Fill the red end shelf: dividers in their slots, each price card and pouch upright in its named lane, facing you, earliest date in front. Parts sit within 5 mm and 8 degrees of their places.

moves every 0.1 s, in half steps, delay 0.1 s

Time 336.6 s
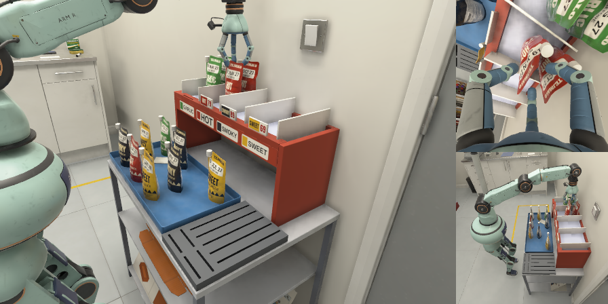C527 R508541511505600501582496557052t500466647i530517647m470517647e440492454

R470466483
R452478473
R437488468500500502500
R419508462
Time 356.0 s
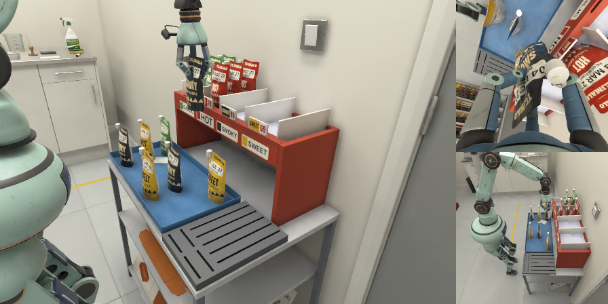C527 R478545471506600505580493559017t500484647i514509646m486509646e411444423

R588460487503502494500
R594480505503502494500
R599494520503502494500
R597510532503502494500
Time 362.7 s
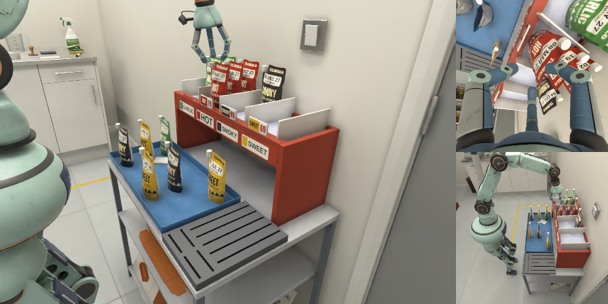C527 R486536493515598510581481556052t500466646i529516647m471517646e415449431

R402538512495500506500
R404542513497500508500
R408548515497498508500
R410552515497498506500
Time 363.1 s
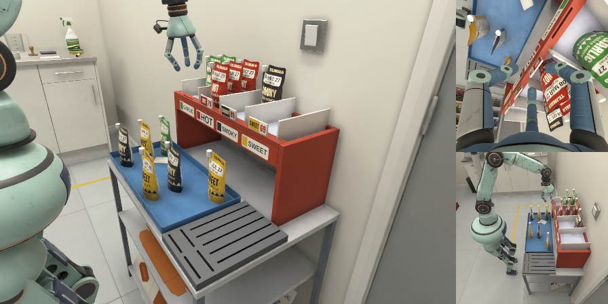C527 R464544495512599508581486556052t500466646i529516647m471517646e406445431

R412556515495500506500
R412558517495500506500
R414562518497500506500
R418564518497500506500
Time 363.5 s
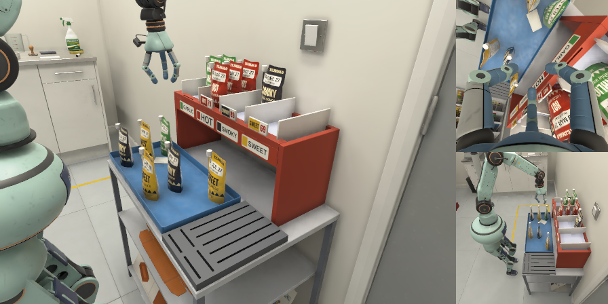C527 R444556499508600504582491557052t500466646i529516647m471517646e402445434

R420566518497500506500
R420568520497500506500
R422570518497500506500
R424570519499500506500
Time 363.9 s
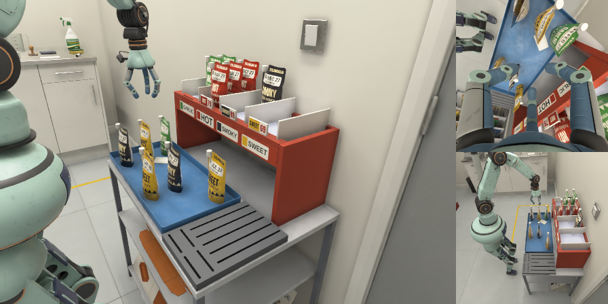C527 R426571503504600502582495557052t500466646i529516647m471517646e400448443

R426570519499500506500
R428570519
R434566518500500504500
R444556515
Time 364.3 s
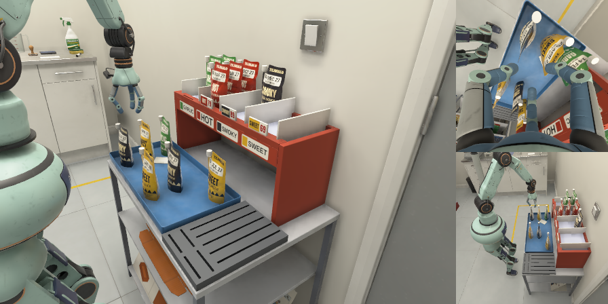C527 R409587507501600501582499557052t500466646i529516647m471517646e397455454

R465542509500500502500
R483526504
R494512501
hold
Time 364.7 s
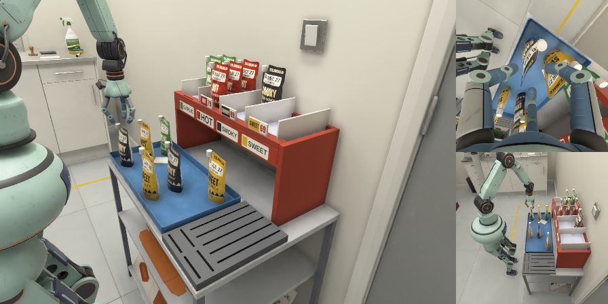C527 R401596509500600500582500557052t500466646i529516647m471517646e394461461

R500500500
hold
hold
R502512500500494500500
R502526500500490500500
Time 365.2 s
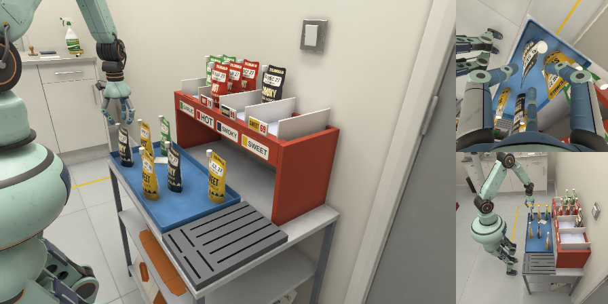C527 R401597509500600500582500558052t500466646i529516647m471517646e394461461

R502542502500492500500
R502556502500494500500
R500560500
R500558500
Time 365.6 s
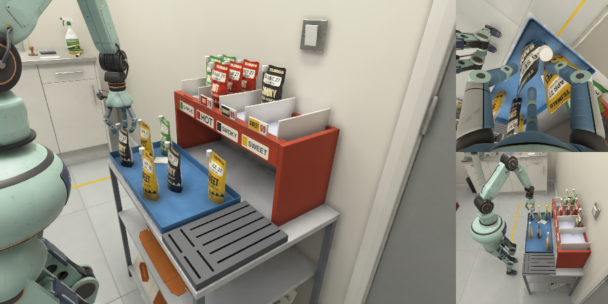C527 R401607509500600500578500562052t500466646i529516647m471517646e396467467

R500550500
R500538500
R500520500
hold
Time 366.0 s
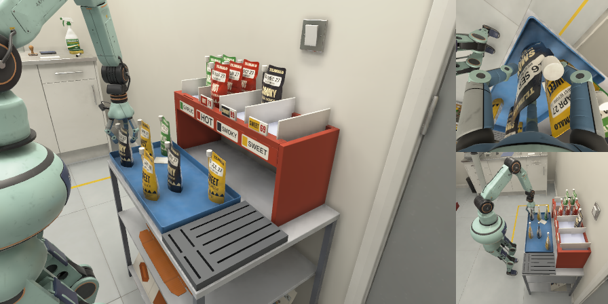C527 R401617509500600500578500562052t500466646i529516647m471517646e397475472

hold
Rt500505500i495498500m504498500
hold
Rm504498500
Rt500504500i495497500m504497500
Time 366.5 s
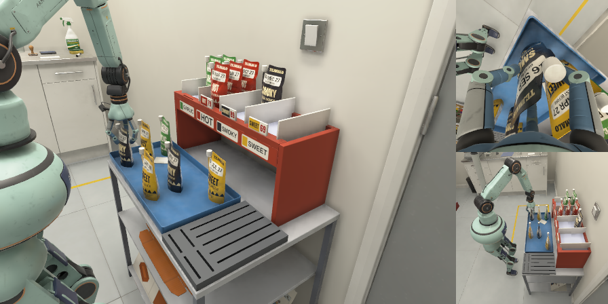C527 R401617509500600500578500562044t500470646i526515647m474515646e397475473

Rt500504500i496497500m504497500
Rt500504500i496497500m504498500
Rt500505500i495497500m504498500
Rt500505500i495497500m505497500
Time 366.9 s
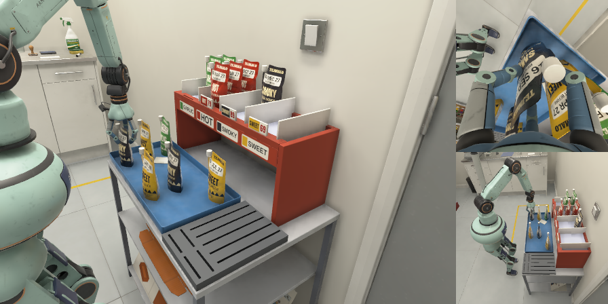C527 R401617509500600500578500562037t500473647i523513647m477513647e397475473

Rt500505500i494497500
Rt500506499i493496499m505497499
Rt500507499i493496499m506496499
Rt500507499i493495498
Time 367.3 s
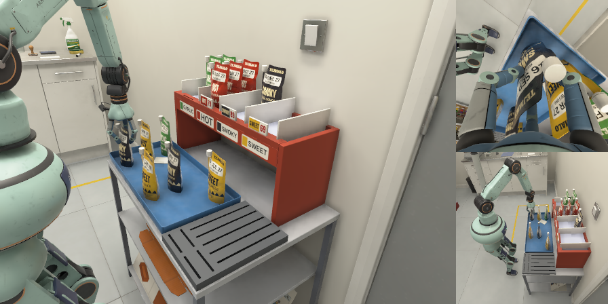C527 R401617509500600500578500562031t500476647i519511648m479512647e397475472

Rt500502499i493495498m506496499
Rt500503499i495497498m504498499
Rt500507497i491495496m508496496
Rt500512496i487493494m512494494
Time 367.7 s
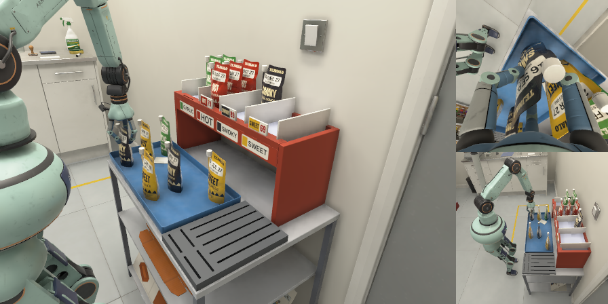C527 R401617509500600500578500562027t500477648i517510648m480511648e397475473

R500498500t500513495i486491492m514492493
R500484500
R500468500m510494495
R500460498i489493494
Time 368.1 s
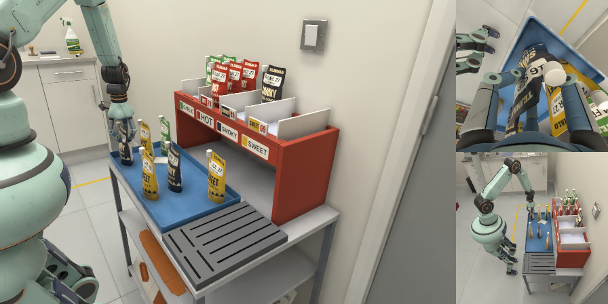C527 R401615509500600500578500562018t500481647i514508646m485508646e397475472

R503460494
R511460487
R522458476
R534446465
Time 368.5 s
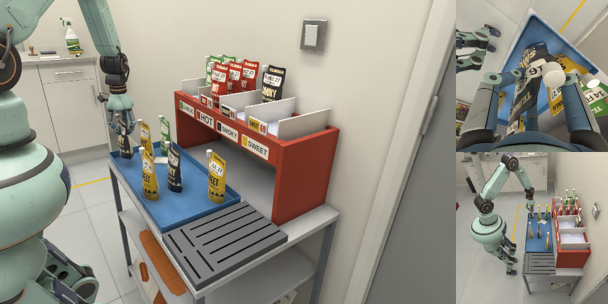C527 R403607507500600500578500562018t500481647i513508646m485508645e397468467

R541434454
R547426448
R551422447
R553422449
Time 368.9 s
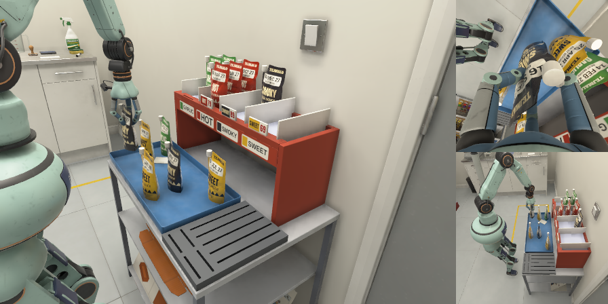C527 R412592497500600501578500562018t500481647i513508646m485508645e400457455

R555424449
R557424449
R557424449
R559426452
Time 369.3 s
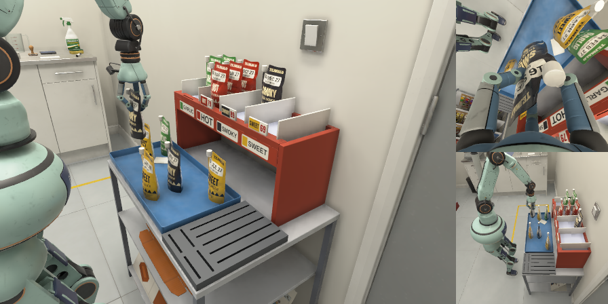C527 R425575486500600501578500562018t500481647i513508646m485509645e401446438

R563426452498502500500
R565428454
R567426456
R568430459498502498500
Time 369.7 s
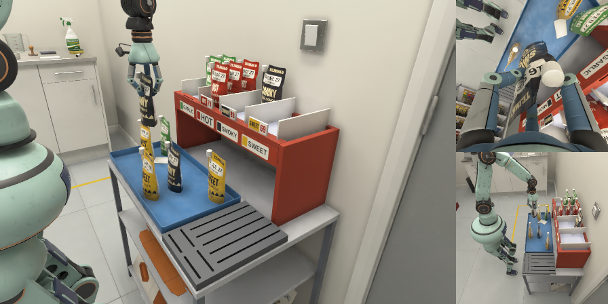C527 R439559475499600501579500562017t500481647i513508646m486509645e399440424

R572432461
R576436463498502500500
R582436466
R585442472500502498500
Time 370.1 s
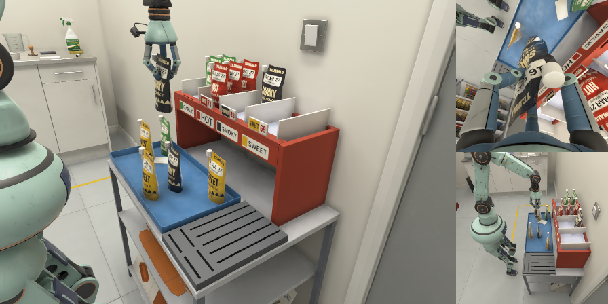C527 R455545467500600500580500561017t500481647i513508646m486509645e399438417

R589448479500502498500
R594458487
R599468496498502500500
R604480506
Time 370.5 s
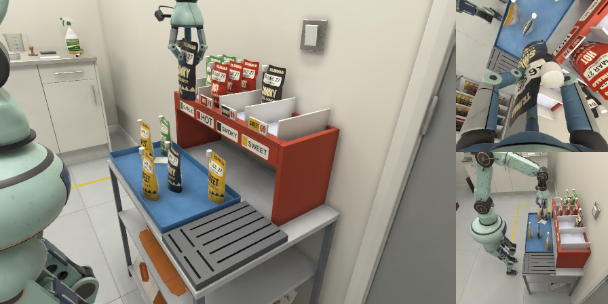C527 R476534463500600501580500560017t500482647i513507646m486509645e405440418

R605490516500502498500
R602502526500502498500
R599514534500502498500
R595526539500502498500
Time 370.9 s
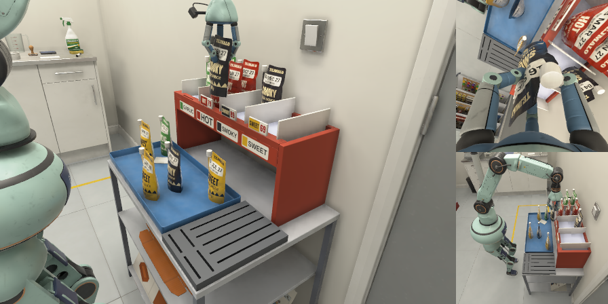C527 R499533467499600500581500558017t500481647i513507646m486509645e422450424

R592532545
R586540549
R578548548
R564552543
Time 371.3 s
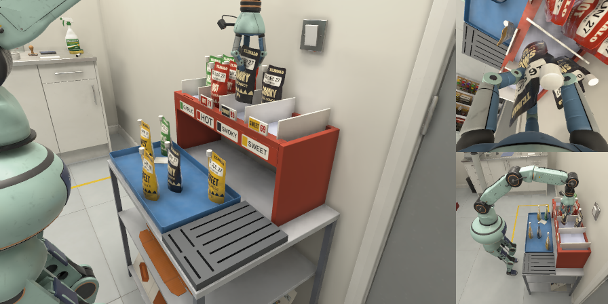C527 R518542477499600500582501558017t500481647i513507646m486509645e440471434

R547552537
R528542523
R511530509
R504514502502502498500
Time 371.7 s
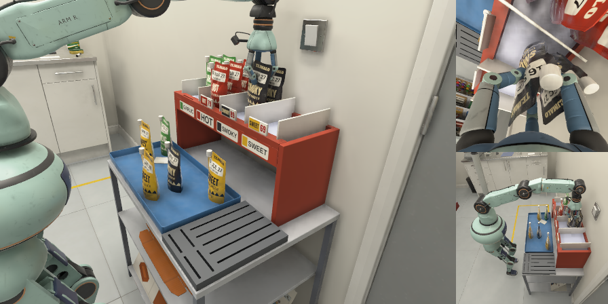C527 R527553483500600500582500558017t500482647i513507646m486509645e451494440

hold
hold
hold
hold
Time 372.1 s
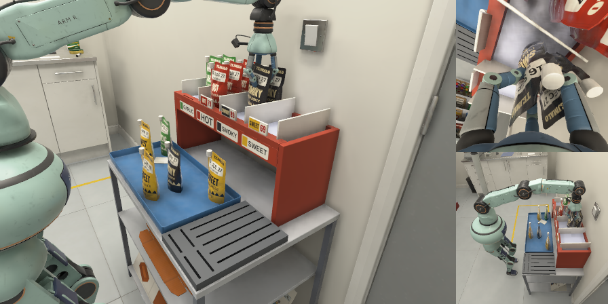C527 R527554484500600501582499557017t500481647i513507646m486509645e451494440

hold
hold
R500500500496496498500
R502500498494492495500
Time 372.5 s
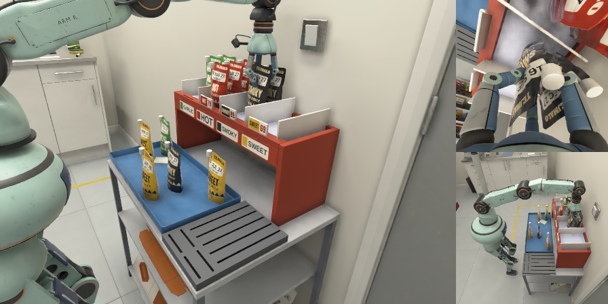C527 R527554484501600500582499557017t500481647i513507646m486509645e451494440

R502502498496492498500
R500504498498494498500
R500510500
R498510500
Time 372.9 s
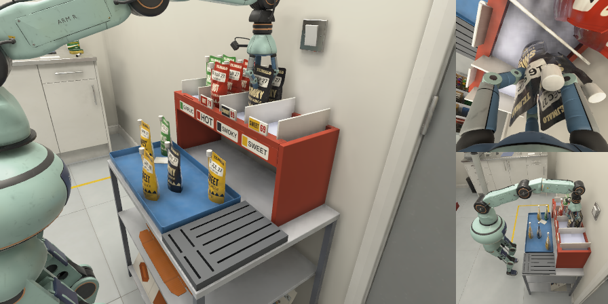C527 R528555483503600498579499562017t500481647i513507646m486509645e451493441

hold
R500500500
hold
hold
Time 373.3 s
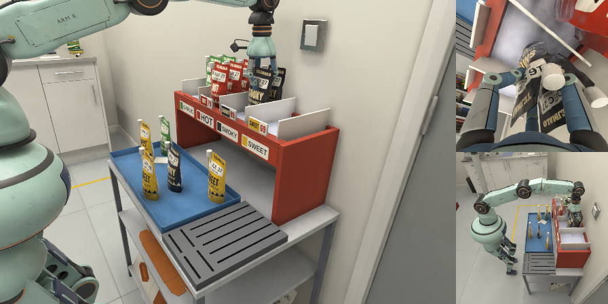C527 R528556483503600498579499562017t500482646i513507646m486509645e450493441

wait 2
R500502498
Rt500503498i496498497m503498498
R500500500t500492500i508505500m492504501
Rt500485500i516509501m485508501
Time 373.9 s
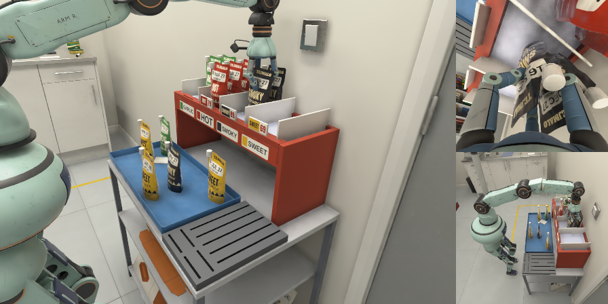C527 R528557483503600498579499562018t500481646i513508646m486509645e450493441

Rt500486500i516509501m485508501
Rt500490500i515508501
Rt500496500i507504500
Ri502501500m499500500
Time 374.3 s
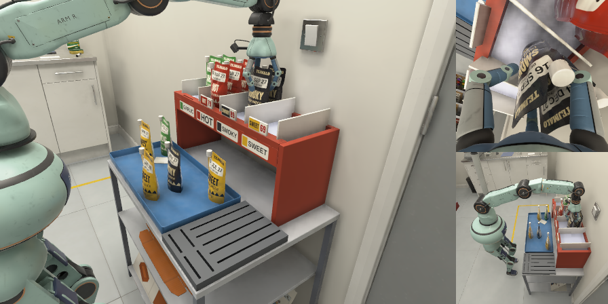C527 R528557483503600498579499562052t500466646i530518647m471517646e451493441

Rt500501500i498499500
hold
hold
hold
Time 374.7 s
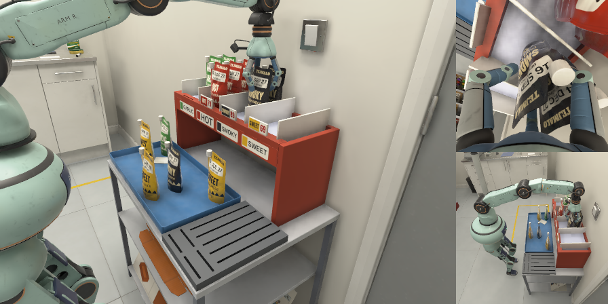C527 R528557483503600498579499562052t500466646i530517647m471517646e451493441

hold
hold
R500496500
R500482500
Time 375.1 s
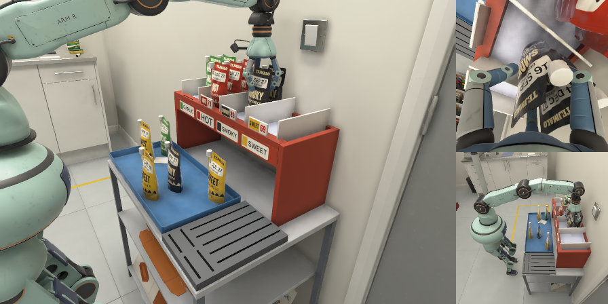C527 R528557483503600498579499562052t500466646i529517647m471517646e451493441

R500466500
R500454500
R498448500
R498448500502500496500
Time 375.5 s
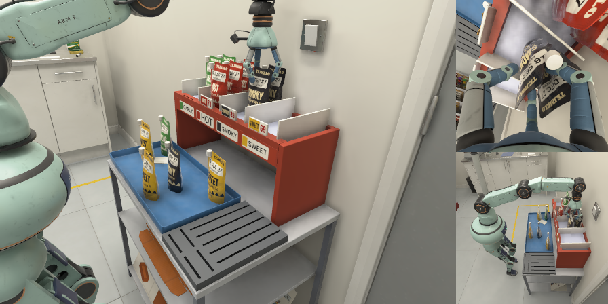C527 R528548483503600498579499562052t500466646i529517647m471517646e451494441

R498450500503500494500
R496454498
R492464497
R475462489
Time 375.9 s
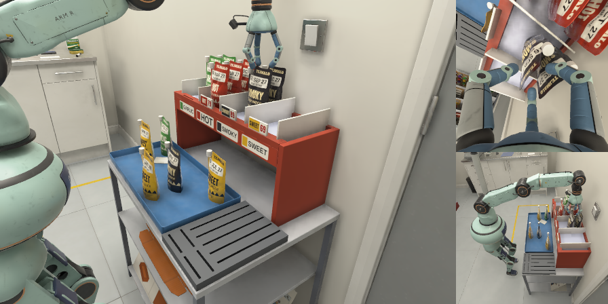C527 R527538483506600499579496562052t500466646i529517647m471517646e450490440

R451456483
R428470477502502502500
R414494473
R410524475500502502500
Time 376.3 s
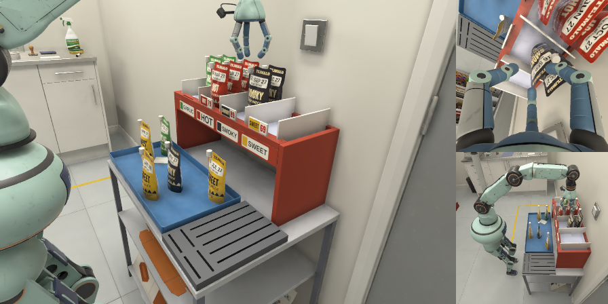C527 R515531479505600500579496561052t500466646i529517647m471517646e439470436

R408552477
R414570479500502504500
R423578482
R429582485500502504500
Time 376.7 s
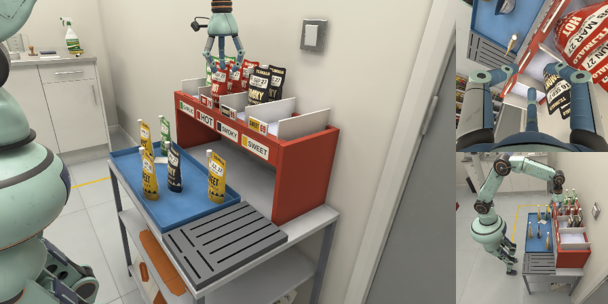C527 R496543474505600500580496560052t500466646i529517647m471517646e425454429

R431586485500502504500
R433588485500502504500
R435584488
R435588488500502504500
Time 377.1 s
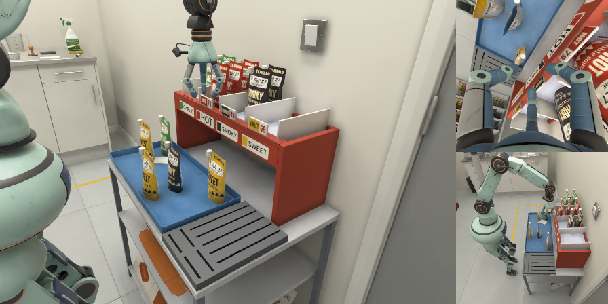C527 R481562471502600500581498559052t500466646i529517647m471517646e420451429

R439588488
R439592490
R441588490500502502500
R445584491
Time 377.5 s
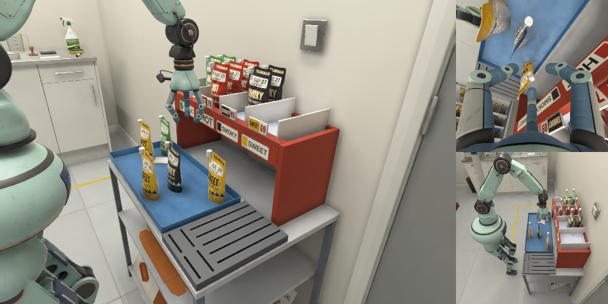C527 R467582468501600500582499558052t500466646i529517647m471517646e421453432

R455570492
R468552495
R484534496
R494516497
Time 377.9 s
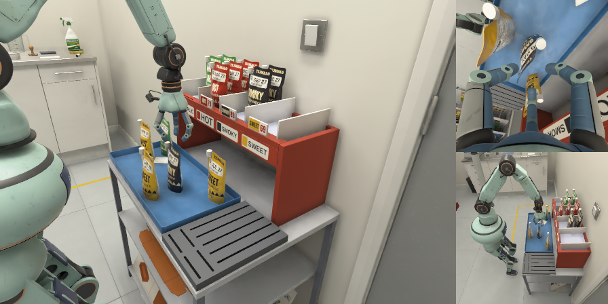C527 R458596467501600500582500557052t500466646i529517647m471517646e424457437

R498504500
hold
hold
hold
R500514500500502502500
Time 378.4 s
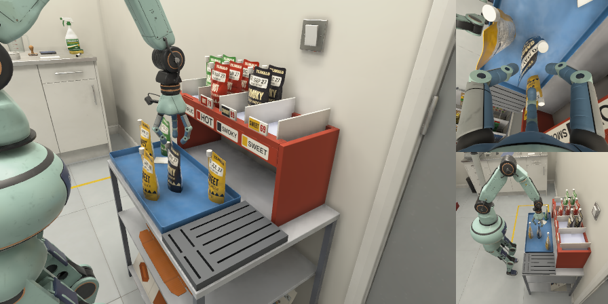C527 R458597466500600500582500557052t500466646i529517647m471517646e425459438

R498532500500504502500
R498548500
R498556500
R498558500
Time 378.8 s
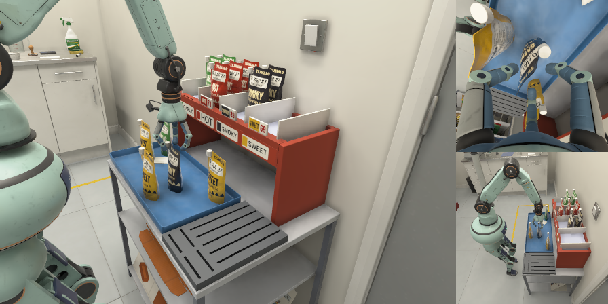C527 R457605466499600499583501556052t500466646i529517647m471517646e428463441

R500554500
R500548500
R500534500
R500518500
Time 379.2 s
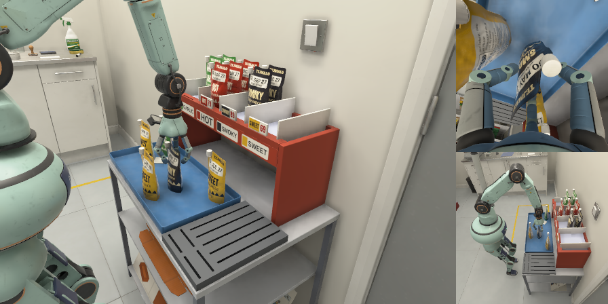C527 R457616466499600499583501556052t500466646i529517647m471517646e433471445

hold
hold
hold
Rt500505500i496497500m504498500
hold
